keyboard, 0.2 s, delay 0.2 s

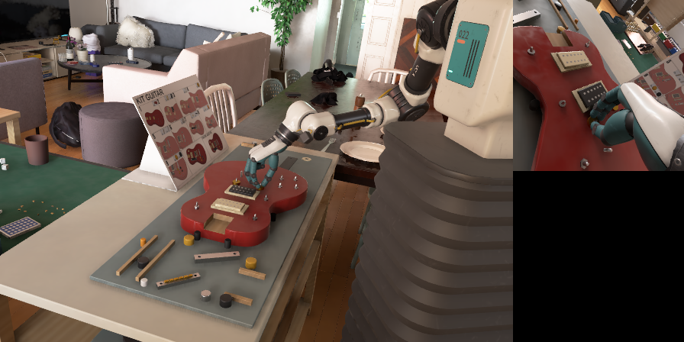R 60 532 1147, 0 100 0, -97 0 -23, 6, tips 14 38 123, 23 57 124, 6 61 125, -10 42 59, -22 41 53. Base. Camera 604, 3 40 92, 100 -9 0

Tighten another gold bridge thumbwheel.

> e23 x6 thumb 0 1 -1 middle 0 -2 -1
